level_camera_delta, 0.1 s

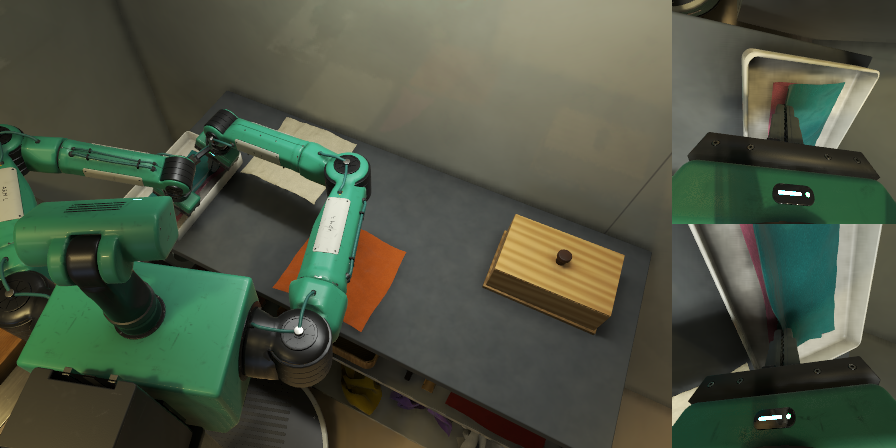R -361 1098 918, -33 93 18, -81 -38 44, 2. L -442 1099 767, -32 93 18, -82 -36 45, 2. Base. Camera 1132, -1 84 55, 100 1 0

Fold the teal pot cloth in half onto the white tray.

R500500500500500500501 L500500500500500500501 B500500500
